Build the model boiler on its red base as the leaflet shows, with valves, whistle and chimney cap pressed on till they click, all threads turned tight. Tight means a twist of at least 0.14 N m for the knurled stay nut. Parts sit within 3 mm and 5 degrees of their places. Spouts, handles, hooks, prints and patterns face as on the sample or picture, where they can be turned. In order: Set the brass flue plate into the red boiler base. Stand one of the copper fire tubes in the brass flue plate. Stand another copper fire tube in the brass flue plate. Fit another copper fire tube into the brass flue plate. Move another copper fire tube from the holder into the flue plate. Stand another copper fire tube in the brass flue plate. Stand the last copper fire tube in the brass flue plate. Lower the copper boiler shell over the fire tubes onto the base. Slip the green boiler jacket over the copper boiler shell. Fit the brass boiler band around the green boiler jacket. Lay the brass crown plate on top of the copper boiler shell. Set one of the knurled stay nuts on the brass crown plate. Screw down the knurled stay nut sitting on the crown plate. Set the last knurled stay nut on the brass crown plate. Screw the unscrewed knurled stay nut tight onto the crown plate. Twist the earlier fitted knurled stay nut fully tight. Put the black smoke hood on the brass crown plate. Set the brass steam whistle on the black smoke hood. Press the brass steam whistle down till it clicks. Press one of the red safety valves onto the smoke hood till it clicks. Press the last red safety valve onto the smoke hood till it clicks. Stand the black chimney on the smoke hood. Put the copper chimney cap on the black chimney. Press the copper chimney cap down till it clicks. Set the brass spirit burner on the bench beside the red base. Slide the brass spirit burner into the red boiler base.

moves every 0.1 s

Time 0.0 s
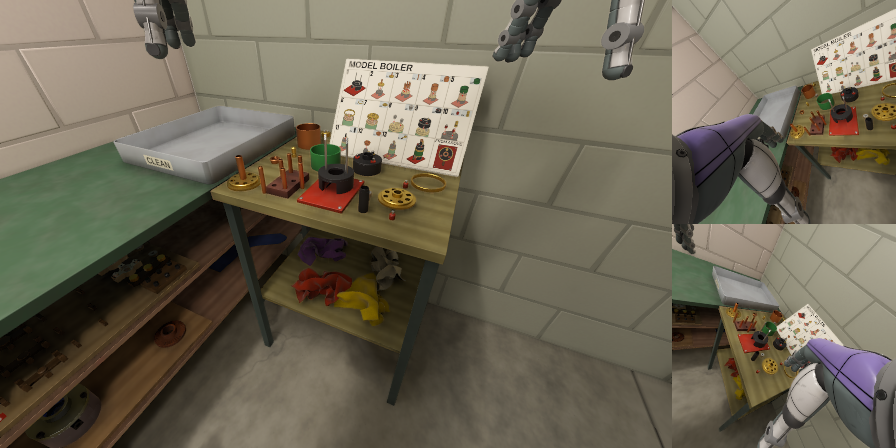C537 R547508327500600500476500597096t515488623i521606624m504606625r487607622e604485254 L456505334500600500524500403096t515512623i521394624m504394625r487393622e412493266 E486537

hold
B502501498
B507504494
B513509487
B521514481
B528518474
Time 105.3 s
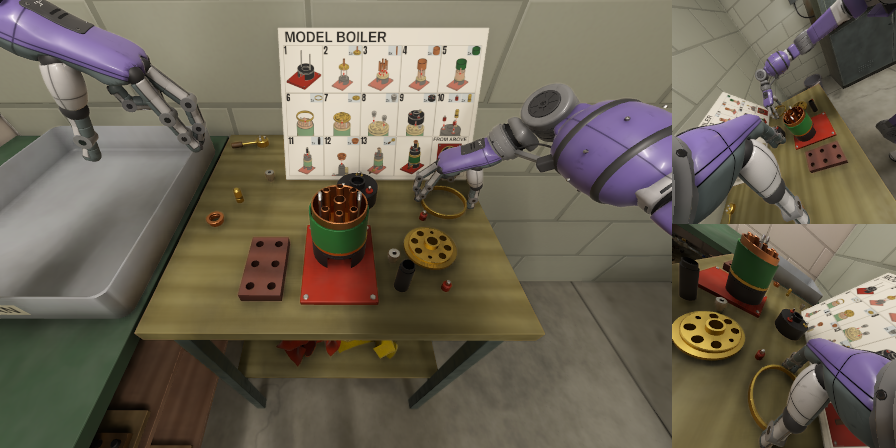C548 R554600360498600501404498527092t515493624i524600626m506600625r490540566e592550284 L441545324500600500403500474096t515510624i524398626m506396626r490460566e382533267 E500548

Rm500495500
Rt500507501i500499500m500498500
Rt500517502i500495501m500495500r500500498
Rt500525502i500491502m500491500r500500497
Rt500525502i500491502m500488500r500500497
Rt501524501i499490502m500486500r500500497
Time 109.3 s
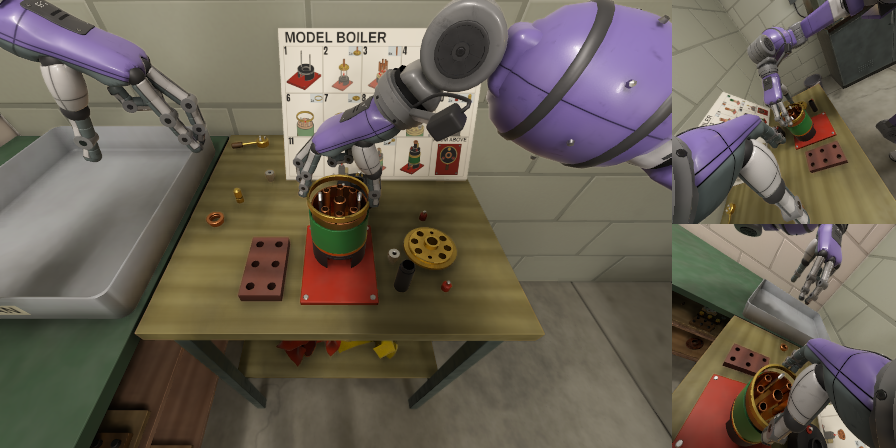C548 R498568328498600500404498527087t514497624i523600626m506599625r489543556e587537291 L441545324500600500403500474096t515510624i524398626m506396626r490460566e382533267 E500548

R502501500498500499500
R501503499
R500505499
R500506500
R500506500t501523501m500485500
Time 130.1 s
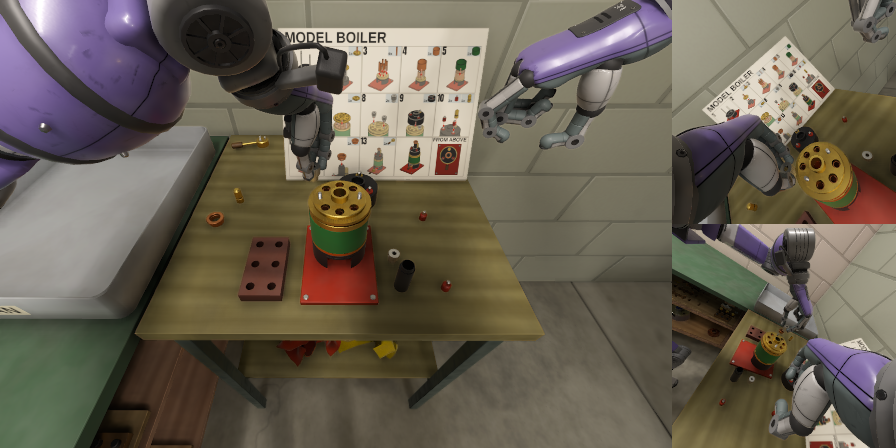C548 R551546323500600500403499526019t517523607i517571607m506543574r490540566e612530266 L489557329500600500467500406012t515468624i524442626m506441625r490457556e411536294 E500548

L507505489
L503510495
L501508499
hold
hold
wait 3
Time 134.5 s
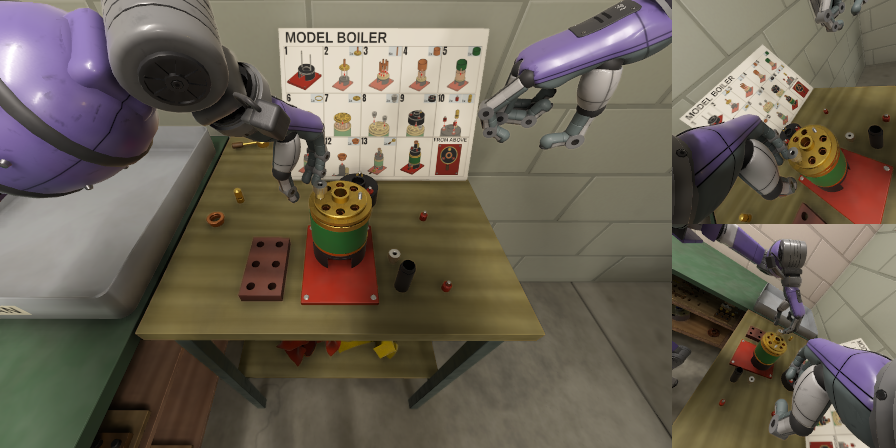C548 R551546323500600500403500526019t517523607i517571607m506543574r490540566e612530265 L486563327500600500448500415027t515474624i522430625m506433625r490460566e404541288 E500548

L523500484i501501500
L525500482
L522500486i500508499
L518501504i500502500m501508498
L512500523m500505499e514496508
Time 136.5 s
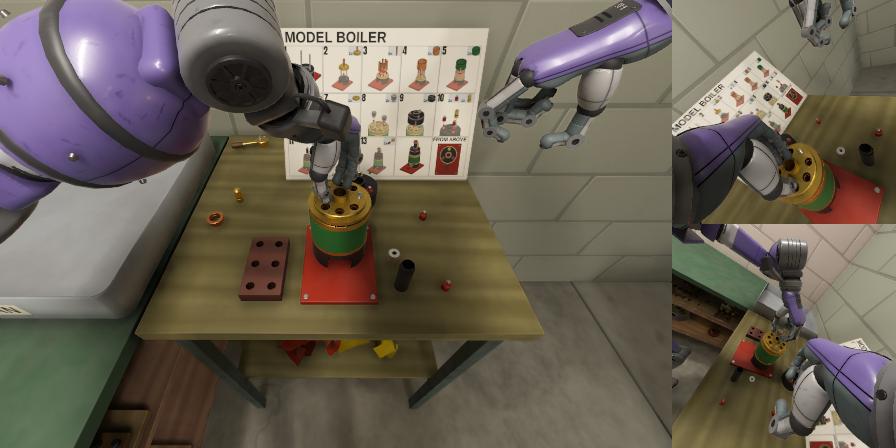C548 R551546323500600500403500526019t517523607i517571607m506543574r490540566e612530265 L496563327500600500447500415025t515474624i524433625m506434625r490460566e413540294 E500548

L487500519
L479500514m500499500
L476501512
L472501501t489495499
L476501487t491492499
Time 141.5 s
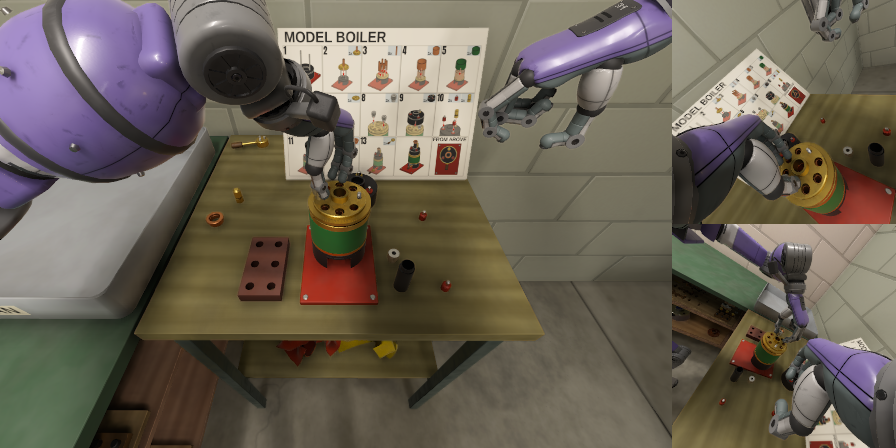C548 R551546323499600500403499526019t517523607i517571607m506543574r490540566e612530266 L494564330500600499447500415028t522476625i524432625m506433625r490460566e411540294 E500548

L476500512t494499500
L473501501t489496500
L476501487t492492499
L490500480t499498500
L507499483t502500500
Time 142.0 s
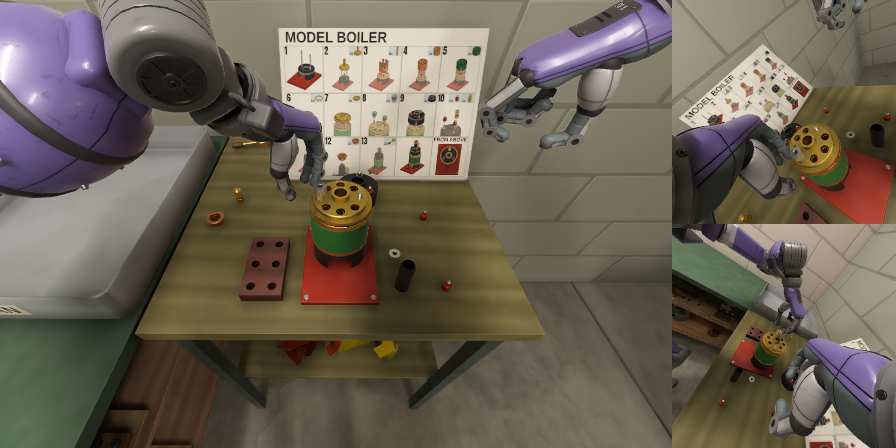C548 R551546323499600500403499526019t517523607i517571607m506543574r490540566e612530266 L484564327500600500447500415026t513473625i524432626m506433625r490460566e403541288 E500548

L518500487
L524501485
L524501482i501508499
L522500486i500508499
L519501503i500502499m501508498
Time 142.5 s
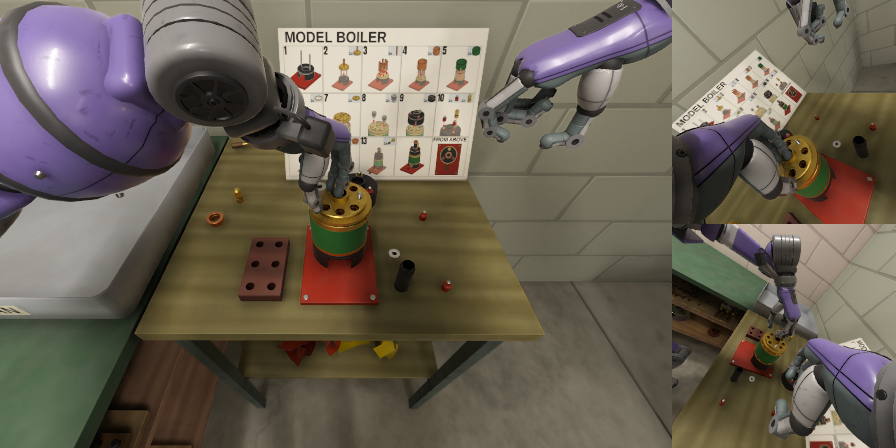C548 R551546323500600500403500526019t517523607i517571607m506543574r490540566e612530266 L494564322500600500447500415026t515474625i524434626m506431626r490460566e409541292 E500548

L513500522i500499500m501507498e514497508
L499500527m500501500e503495502
L487500519
L479500514
L476500512t494498499
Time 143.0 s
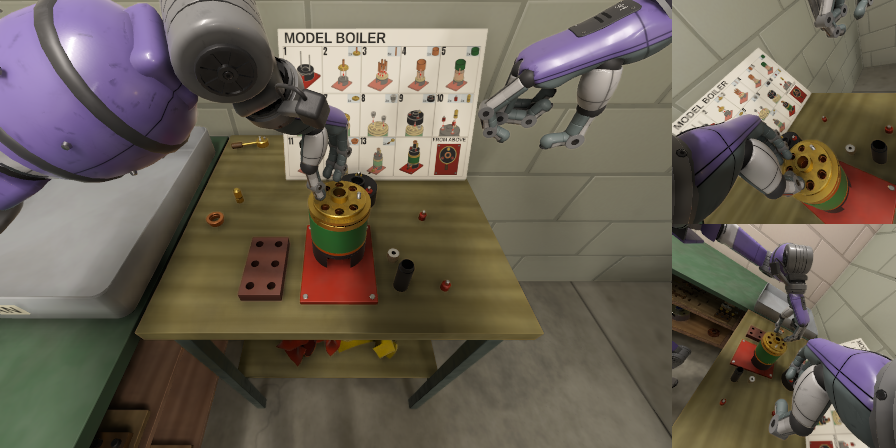C548 R551546323499600500403499526019t517523607i517571607m506543574r490540566e612530266 L491564331500600499447500415031t525479625i524433626m506433625r490460566e410540293 E500548

L473501501t489496499
L474501488t489492498
L491500481t498498500
L508499483t501500500
L518500486
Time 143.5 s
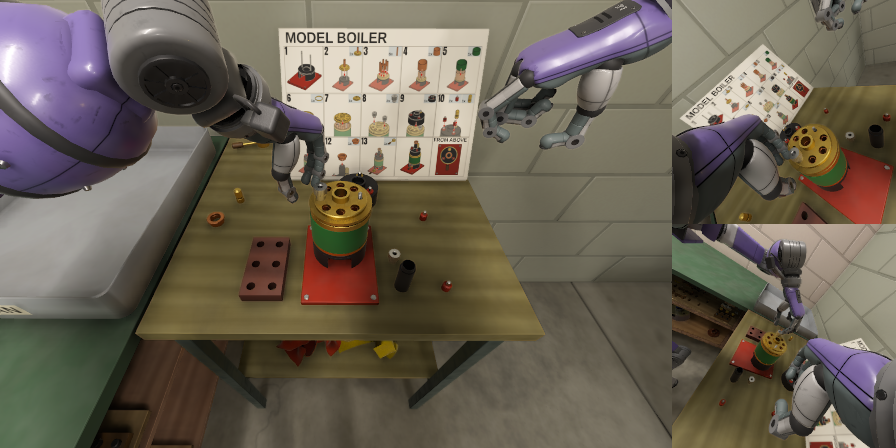C548 R551546323500600500403500526019t517523607i517571607m506543574r490540566e612530265 L485564327500600501448500414026t514473624i522432626m506433625r490460566e403541288 E500548

L524501485
L529500481t501500500i502501499
L528500482i502508499
L520499493i502507499
L514499503i506507499m501507498
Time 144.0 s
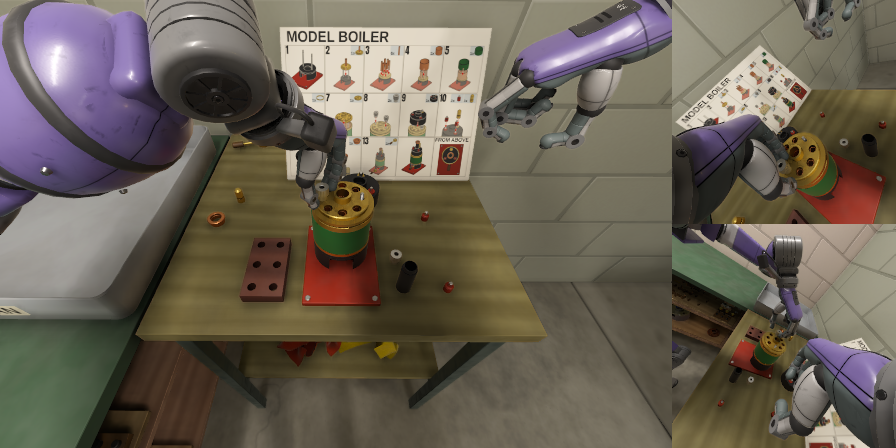C548 R551546323500600500403500526019t517523607i517571607m506543574r490540566e613530265 L492564324499600501450500413028t515474624i519432625m506430626r490460566e410541292 E500548

L506499507i507506499m501507498
L497500508
L490500508i500498500m500500499
L493500504m500498500
L499500501i499497501
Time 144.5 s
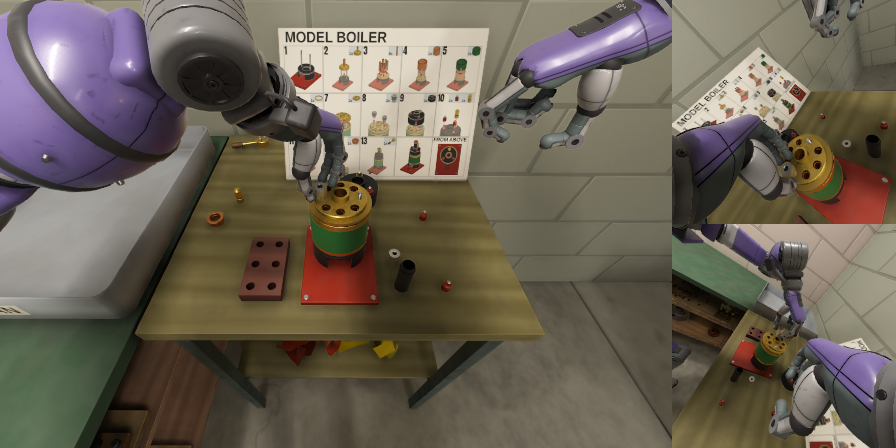C548 R551546323500600500403500526019t517523607i517571607m506543574r490540566e612530265 L491564327500600500447500415025t515473624i524434625m507433625r490460566e408541292 E500548

hold
hold
hold
Rt500500501i500501502m500500501
Rt501495508i500508511m499501512
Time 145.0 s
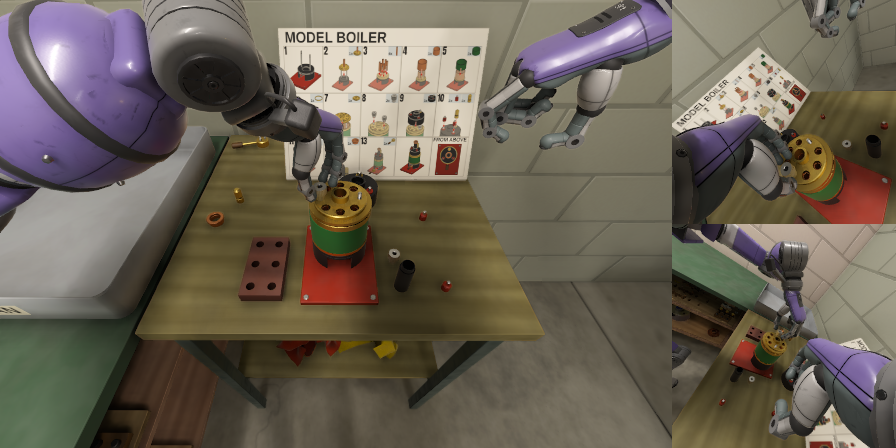C548 R551546323500600500403499526020t517523608i517572609m506543575r490540566e612530266 L491564328500600500447500415026t515473624i524432626m507433625r490460566e408541292 E500548

Rt501483516i501521517m498514535
Rt500472515i505529513m499537546
Rt500473507i505524504m501557535
Rt498483500i506511499m502547514
Ri503503499m501527501
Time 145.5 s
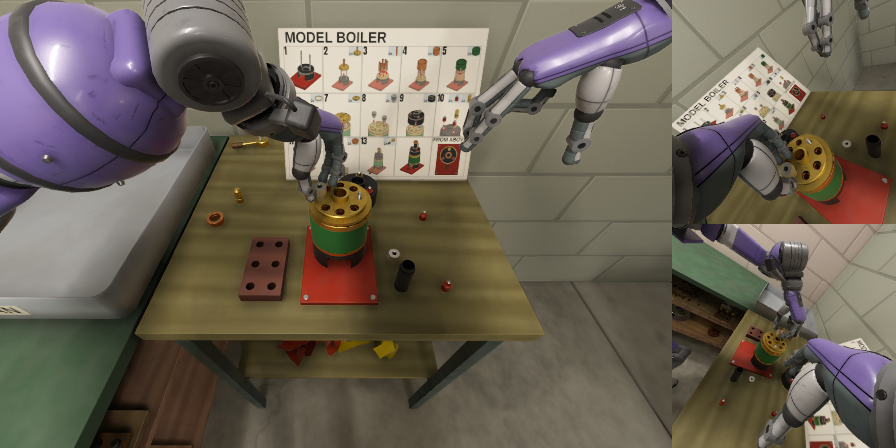C548 R551546323499600500403499526096t516490624i523605625m506601626r490540566e612530266 L491564328500600500447500415026t515473624i524432626m507433625r490460566e408541292 E500548

Rt498497499
hold
R499502500t499505501i500491501m500493500 L499496500
R497505500500501500500t500511501i500486501m500488500 L497489500e498491500
R494510500500503500500t500512501i500486500m500488500 L490485499500503500500
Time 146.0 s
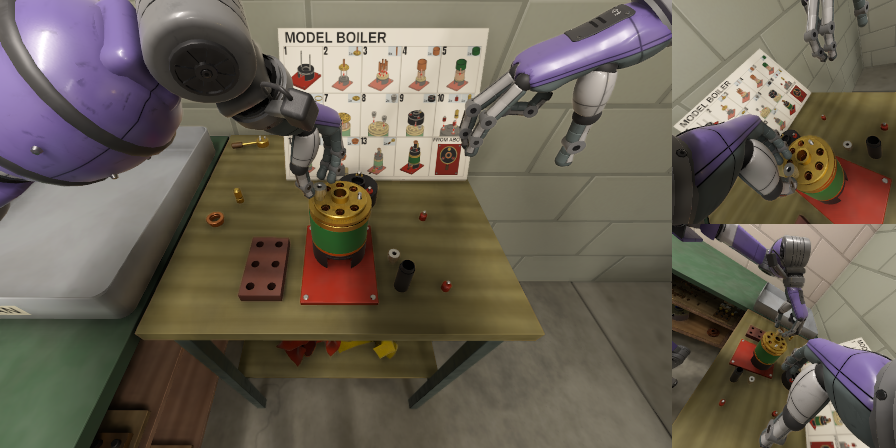C548 R550547323499600500404499527083t515496624i523593625m506597625r490540566e612530265 L490561328500600500447500415026t515473624i524432626m507433625r490460566e408540292 E500548

R490515499500505500500t500512500i500488500m500488500 L478485498500509500500
R487520499500506500500t500512500i500487500m500488500 L467488497500514500500
R484524499500507500500t500512500i500487500m500488500 L460488497500517500500
R482528500500507500500t500512500i500488500m500488500 L457488497500519500500
R482530500500508500500t500511500i500493500m500488500 L457488497499519500500
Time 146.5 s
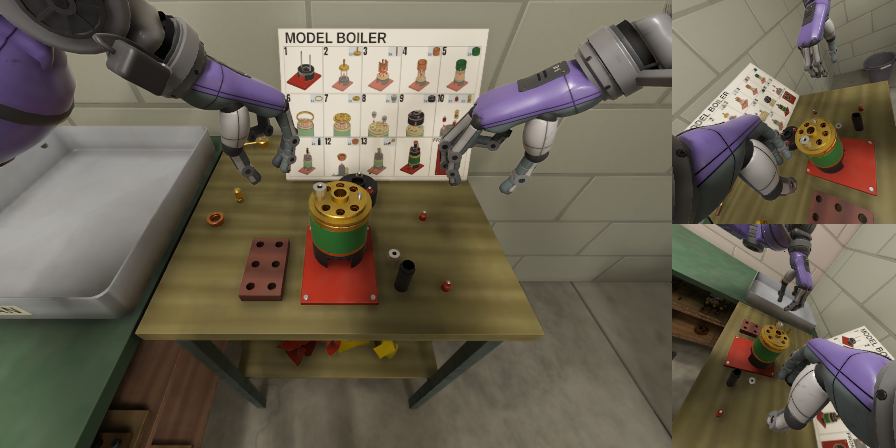C548 R543559323500600500407500538046t515515625i523574625m506578625r490540566e612534264 L472555326500600500426500433026t515473624i524432626m507433625r490460566e395538282 E500548

R481530500500508500500t500510500i500495500m500490500 L458488497499519500500
R481531499500508500500t500508500i500496500m500495500 L457488497500519500500
R481530499500508500500t500503500m500497500 L458488497500518500500
R481530499500508500500t500503499m500498499 L458488497500518500500
R482529499500508501500t501514497i500493499m500492498r500500498e496508504 L462490497500517500500e490494487
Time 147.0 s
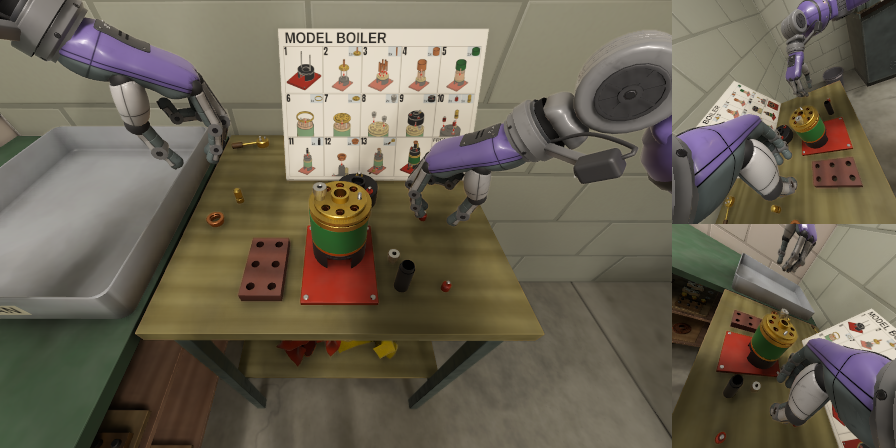C548 R533574323500600500414500551029t515525624i523569625m506569625r490540566e611539266 L451549324501600500408501460026t515473624i524432626m507433625r490460566e385537271 E500548

R482528500500508501500t500501500i501500500m501500500r500500501 L468492498500514500500
R484526500501507500500i500502500m500502501r500500501 L475493498500511501500
R485524499501506500500r500500501 L482495499500508501500
R487521499500506500500 L489497500500505501500
R489519500500506500500
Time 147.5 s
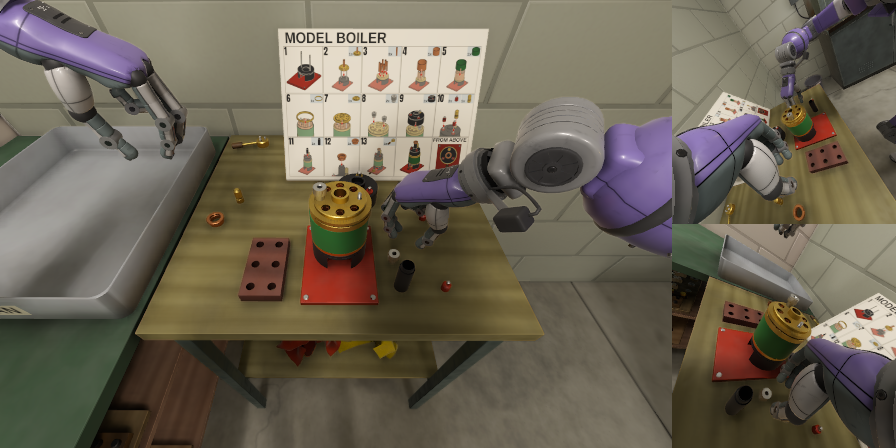C548 R525587323500600500421500561029t515525624i523569625m506569625r490540566e608544269 L440546324500600500403500474026t515473624i524432626m507433625r490460566e383535268 E500548

R490516500500505500500t500499500
R492513499500503500500
R495510499500502500500
R497508500
R499506500
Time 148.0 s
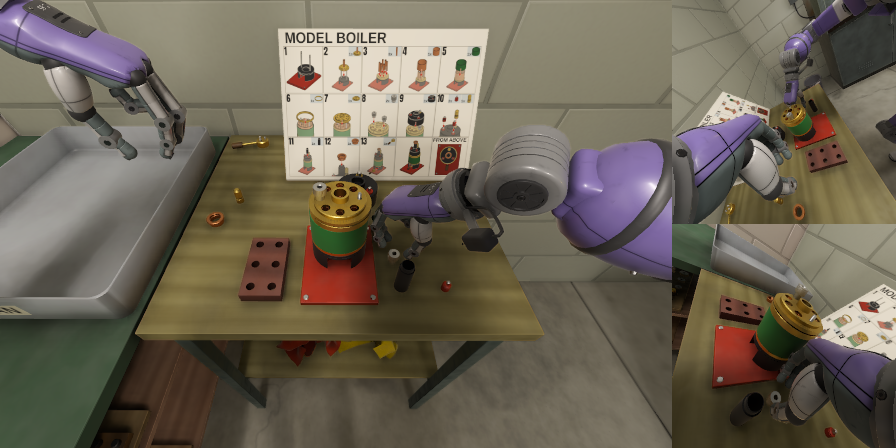C548 R522593323500600500423500564030t515524624i523569625m506569625r490540566e606548271 L441546324500600500403500474026t515473624i524432626m507433625r490460566e383535268 E500548

hold
hold
hold
R500505501
R500511501
R500513500
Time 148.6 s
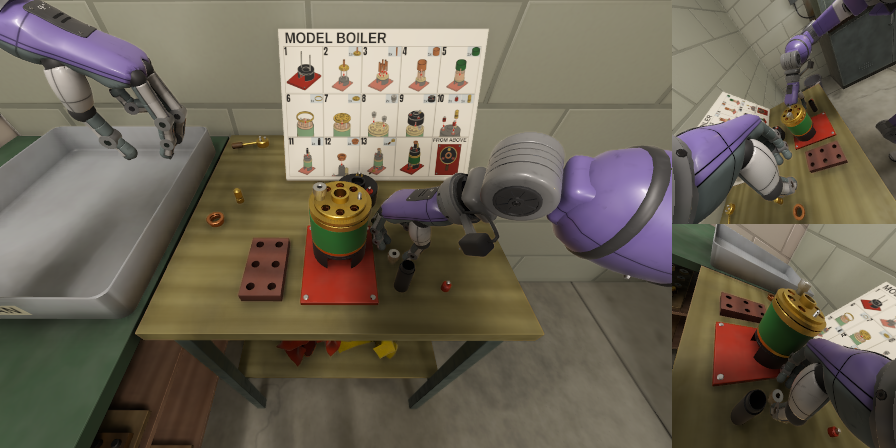C548 R522595323500600500423500564030t515524624i523569625m506569625r490540566e606549270 L441546324500600500403500474026t515473624i524432626m507433625r490460566e383535268 E500548

R500510500
R500506500
Rt500503500i500498500m500497500
R500500500500501500500t500505500i500496500m500495500
Ri500496500
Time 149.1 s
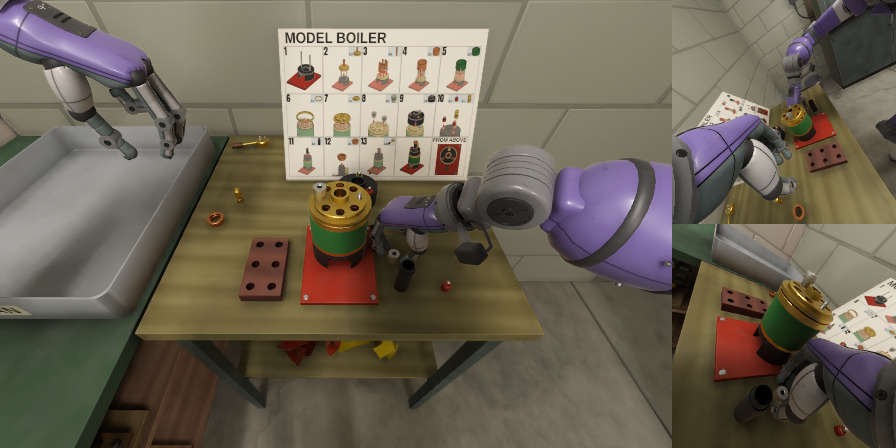C548 R522598323500600500424500565025t515527624i523567625m506566625r490540566e606550270 L441546324500600500403500474026t515473624i524432626m507433625r490460566e383535268 E500548

Rt500504500i500496500m500495500
Rt500504500i500496500m500495500
Rt500504500i500496500m500495500
Rt500504500i500496500m500495500
Rt500499500i500496500m501500500
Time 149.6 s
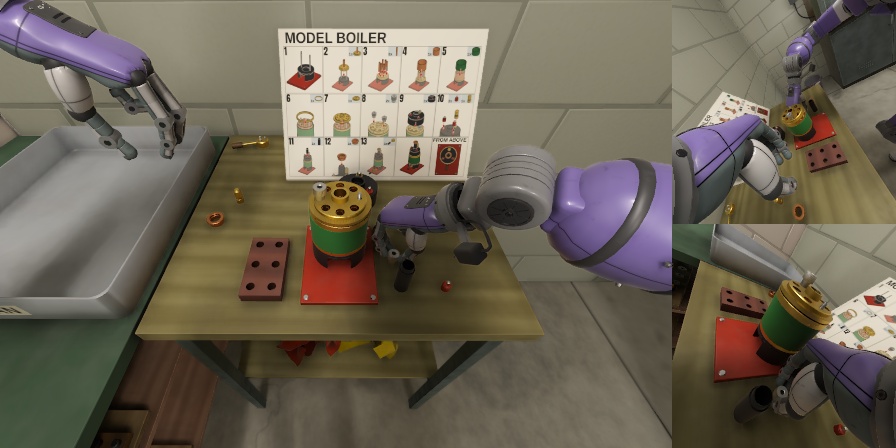C548 R522598323500600500424500565014t515531625i524561625m506560626r490540566e606550270 L441546324500600500403500474026t515473624i524432626m507433625r490460566e383535268 E500548

Rm500501499
Rt500507498i500499499m500496498r500500499
Rt501514497i499498499m500493498r500500497
Rt501513497
Rt501511497i499496499r500500497
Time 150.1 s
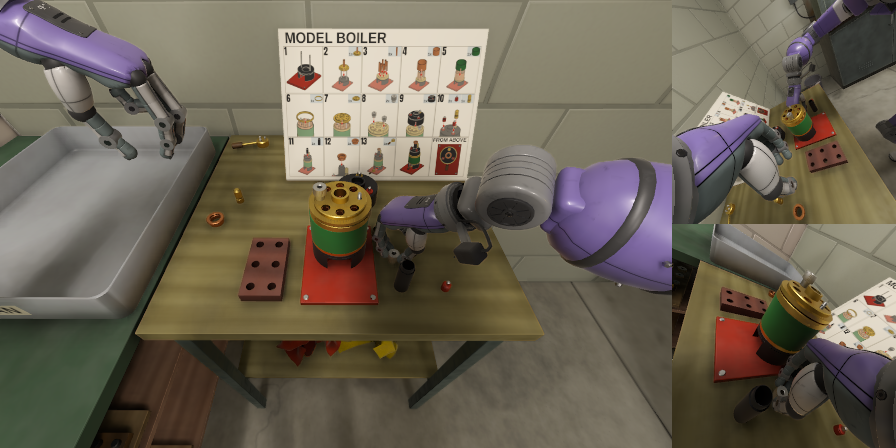C548 R522598323500600500424500565013t515533624i523561625m507560626r490540564e606550270 L441546324500600500403500474026t515473624i524432626m507433625r490460566e383535268 E500548

R500499500r500500497
R501493500r500500497
R504484501500498500500t500510497m499493497r500500497e503489501
R510472503500493500500
R514463504500489500500r500501497
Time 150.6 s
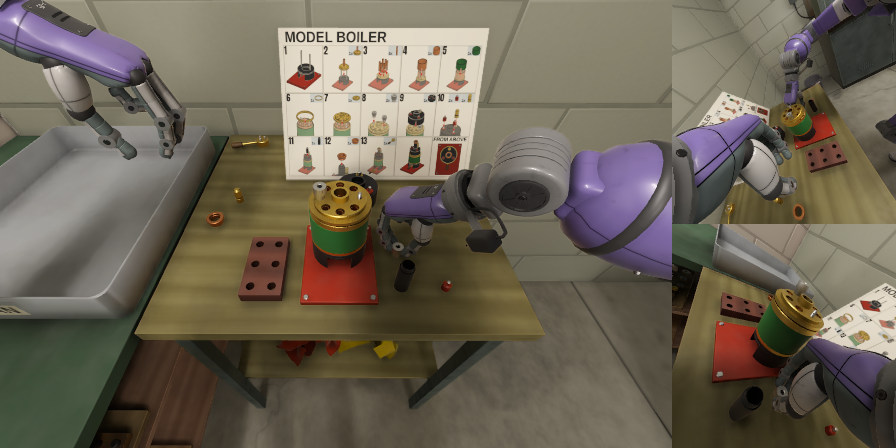C548 R524591323500600500421500562012t516533624i523561625m506560626r490540559e607546270 L441546324500600500403500474026t515473624i524432626m507433625r490460566e383535268 E500548

R511456505500486500500
R504452505500485500500
R489453505500485500500t500511497i500495498r500501499
R476458505500485500500t500512496
R467463505500485500500r500501499e473487532
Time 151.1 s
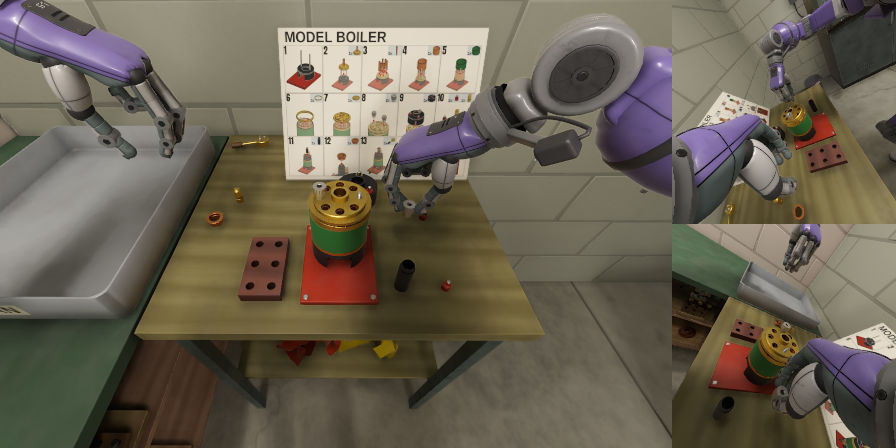C548 R522569326499600501408499540012t515533624i524560625m506560626r490542557e604538276 L441546324500600500403500474026t515473624i524432626m507433625r490460566e383535268 E500548

R466469504500486500500t500510497i499496499r500501499e472486530
R470475502500488500500e474488525
R474482502500491500500e476491521 L500500499
R479490502500493500500
R484499502500494500500
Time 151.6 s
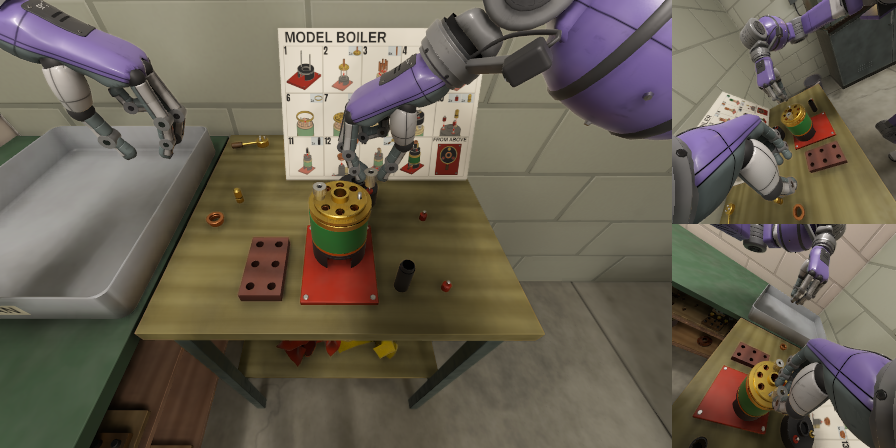C548 R508557327500600500402500521012t515533624i524560625m506560626r490543556e591533288 L441546324500600500403500474026t515473624i524432626m507433625r490460566e383535268 E500548

R491507501
R496510500
R499507500
hold
R500500500
hold
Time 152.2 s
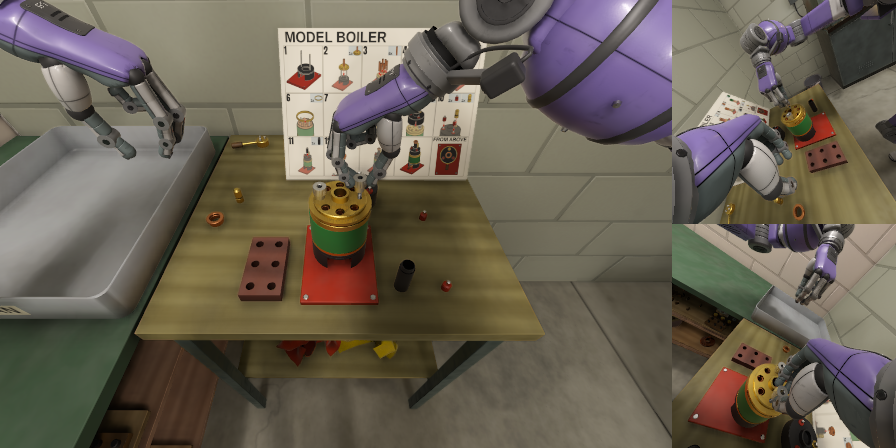C548 R505560327500600500402500518012t515533624i524560625m506560626r490543556e590535289 L441546324500600500403500474026t515473624i524432626m507433625r490460566e383535268 E500548

R501500500500499500500
hold
R500500500
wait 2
R500500500501500501500
R501500499504500502500
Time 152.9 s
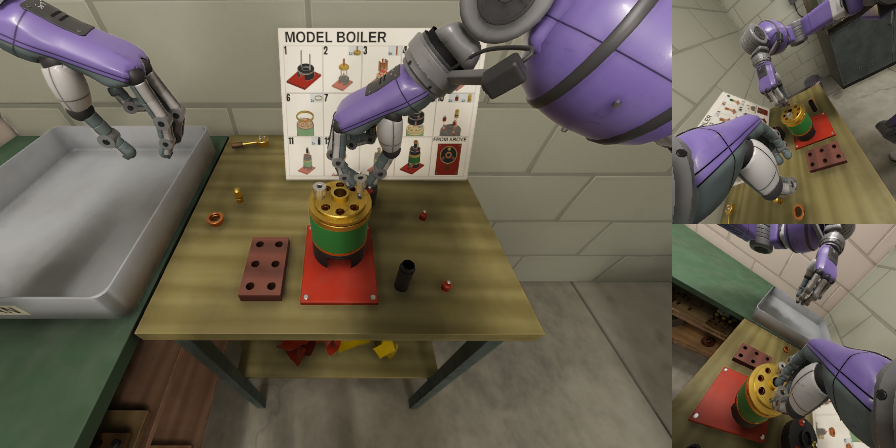C548 R505560327499600501401499517012t515533624i524560625m506560626r490543556e590535289 L441546324500600500403500474026t515473624i524432626m507433625r490460566e383535268 E500548

R501501499504500502500
R501503499
R500505500
R500505500
R500505500
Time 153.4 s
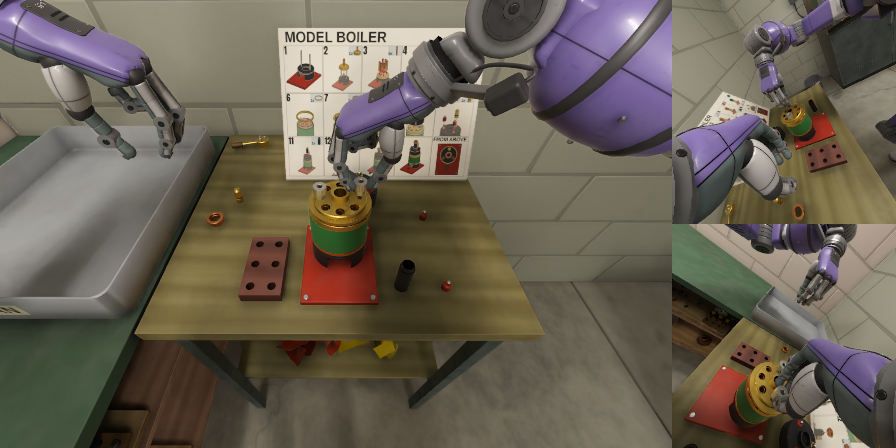C548 R506562327498600504402497517012t515533624i524560625m506560626r490543556e591536288 L441546324500600500403500474026t515473624i524432626m507433625r490460566e383535268 E500548

R500505500
R500504500
Rt500509498m500492497
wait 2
Rt500505498i500498499m500496498
Rt500501500i500501500m499500500
Rt500499500m500501500
Rt500499500i500502500m500502500
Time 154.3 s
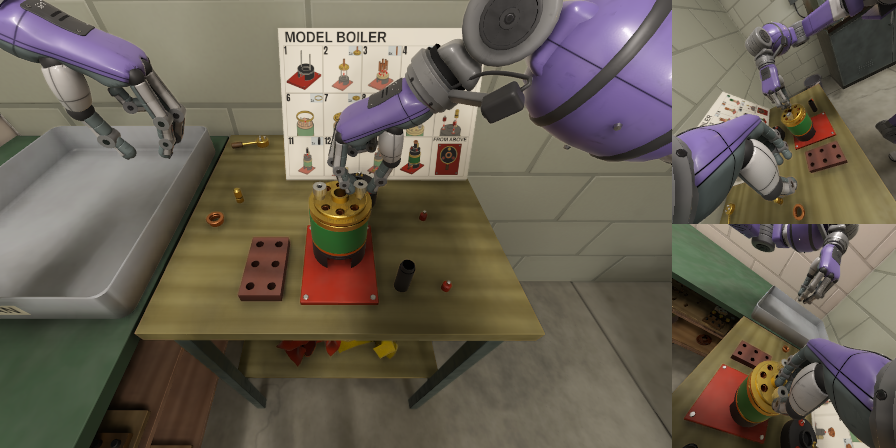C548 R506563327497600504402497517015t515531625i524561625m506561626r490543556e591537288 L441546324500600500403500474026t515473624i524432626m507433625r490460566e383535268 E500548

Rt500498500i500502500m500502500
Rt500497500i500503500m500503500
Rt500496499i500505500m500506499r500499504
Rt500497499r500497506
Rt500498500m500503500r500497507
Rr500499505
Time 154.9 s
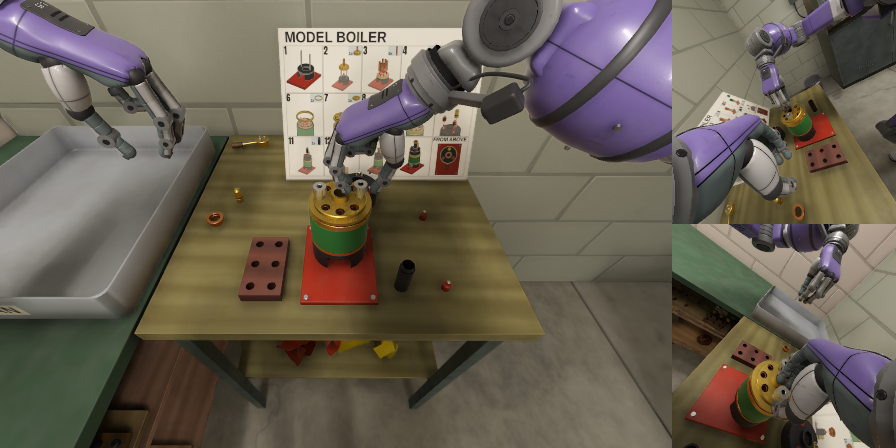C548 R506563327497600504402497517026t515527624i524567625m506568625r490540562e592537288 L441546324500600500403500474026t515473624i524432626m507433625r490460566e383535268 E500548

R500500500500505500500r500500504
R500500500500512500500m500499500
R500500501500517500500
R500499501499519499500
R499499500499520499500
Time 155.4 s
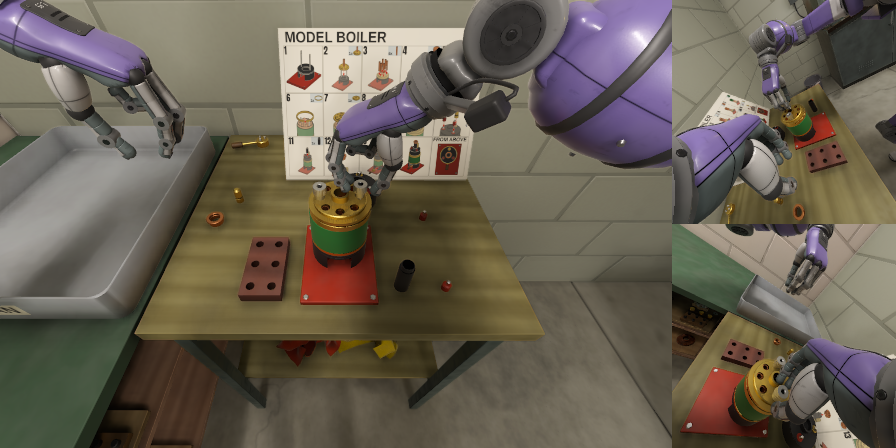C548 R506563327499600504407497537026t515526624i524567625m506567625r490540566e593536287 L441546324500600500403500474026t515473624i524432626m507433625r490460566e383535268 E500548

R499500500499520500500e502492499
R499501500499520500500
R500500501499519500500
R499500500498520500500
R500500501498520500500
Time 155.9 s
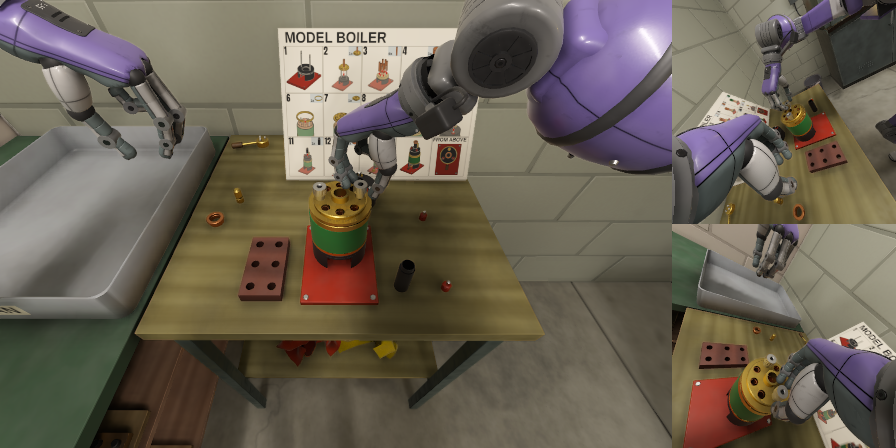C548 R505563327500600502426499567026t515526624i524567625m506567625r490540566e593533287 L441546324500600500403500474026t515473624i524432626m507433625r490460566e383535268 E500548

R500500501499520500500
R500500500499520500500
R496500498499515500500
R490500494499508500500
R489501488
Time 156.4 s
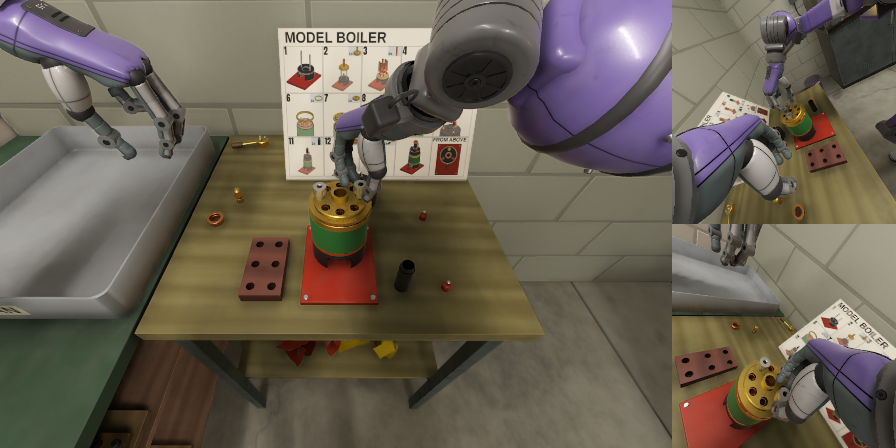C548 R504563327500600500447500585026t515526624i524567625m506567625r490540566e589532290 L441546324500600500403500474026t515473624i524432626m507433625r490460566e383535268 E500548

R492501482
R501500485
R510500496
R517500507
R521501513
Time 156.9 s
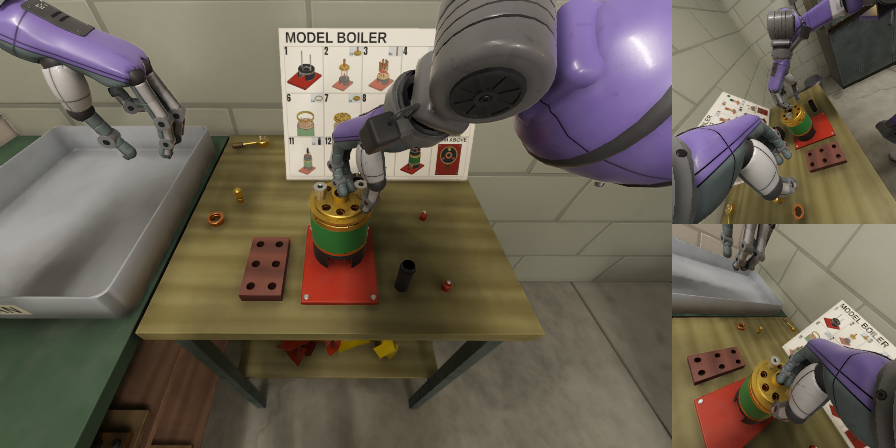C548 R504563322500600500447500585029t515526624i524567625m508572627r490540566e591533289 L441546324500600500403500474026t515473624i524432626m507433625r490460566e383535268 E500548

R525501515m498494498e518498487
R524501513m498490497
R514501515
R493501520i498490499m500499500
R478501517i499497500m501501501
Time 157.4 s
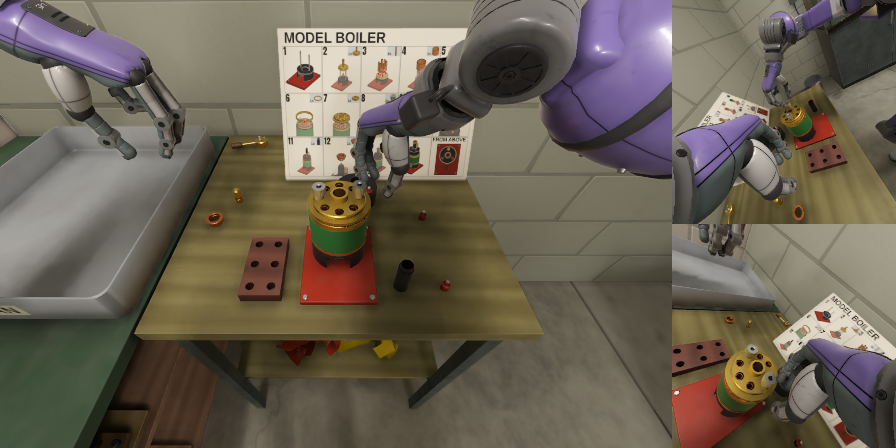C548 R510563330500600499448501585025t515526624i524567625m506566625r490540566e593532287 L440546324500600500403500474026t515473624i524432626m507433625r490460566e382535268 E500548

R476501504m501502501
R478500492i500501500
R478499486
R482499480t508504500
R495500473t509509500
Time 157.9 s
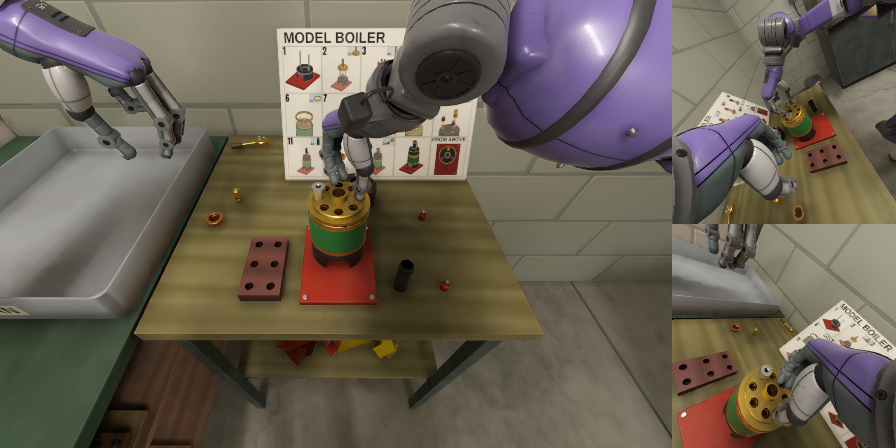C548 R500563327500600499447501585029t513523625i523567625m507567626r490540566e585532292 L440546324500600500403500474026t515473624i524432626m507433625r490460566e383535268 E500548

R510500477t503504500
R518500492t500501500e517498489
R519500505t499499500
R521501513m499498499
R524501514t499499500m498493498
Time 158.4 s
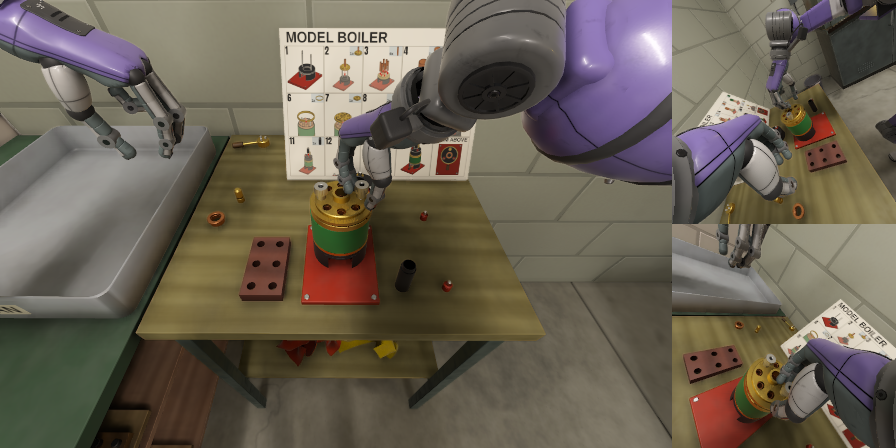C548 R507563324500600500447500585030t516527625i524567625m508575627r490540566e593532288 L441546324500600500403500474026t515473624i524432626m507433625r490460566e383535268 E500548

R524501513m498490497
R514501515
R494501521i498491499m500499500
R478500517i500497500m500501501
R474501504i501500500m500502501
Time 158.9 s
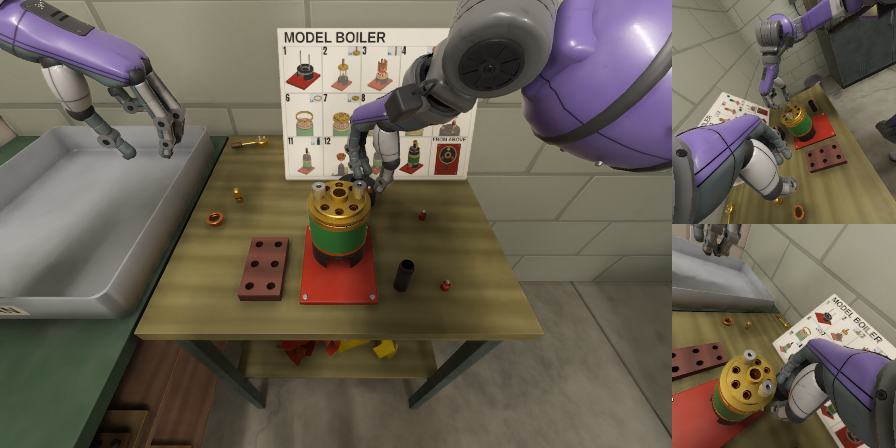C548 R508563332500600499447501585025t515526625i523566625m506566625r490540566e591533289 L440546324500600500403500474026t515473624i524432626m507433625r490460566e383535268 E500548

R477500492i500501500
R479500486i500501500e486496509
R483500480t508505500
R495500473t509509499
R509500477t503504499
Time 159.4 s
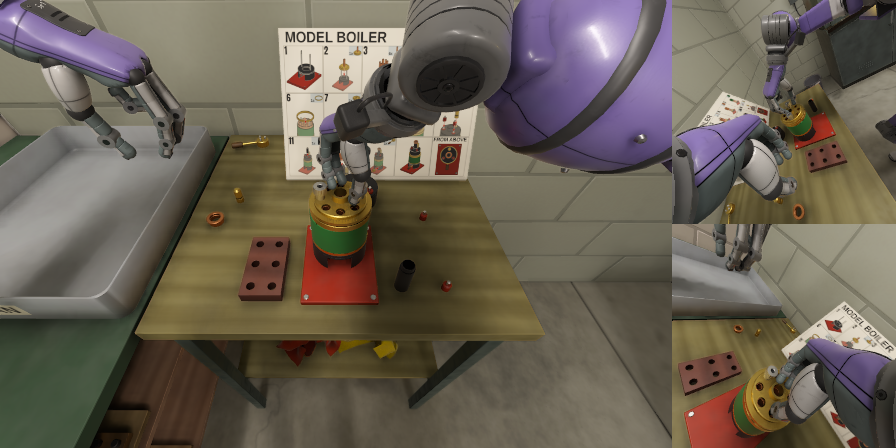C548 R500563324500600500447501585026t516526624i524567626m506567625r490540566e586532292 L441546324500600500403500474026t515473624i524432626m507433625r490460566e383535268 E500548

R518500491t500501500
R519500505t499499500
R522501513t499499500
R525501515m499493498
R524501513m499490497
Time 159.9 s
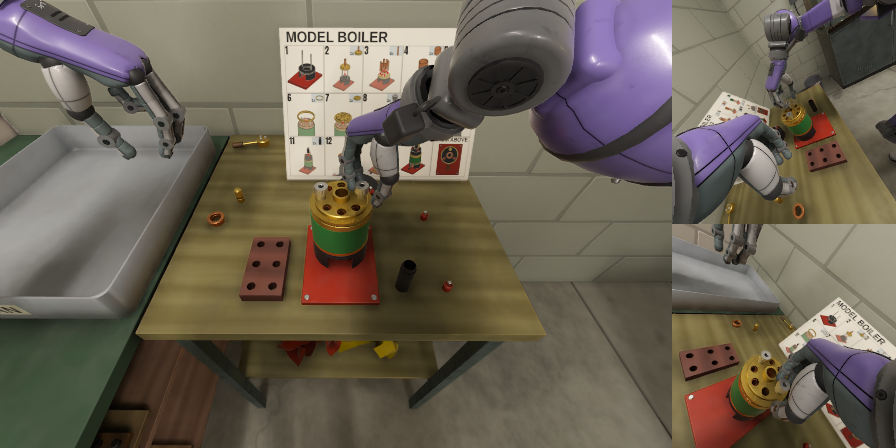C548 R509563325500600500447500585030t516527624i526574626m506570626r490540566e594533286 L441546324500600500403500474026t515473624i524432626m507433625r490460566e383535268 E500548

R513501515i498493499
R493501520i498490498m499500500e489497509
R478500517i499497499m500501501
R475500504m500502501
R478500492i500501500
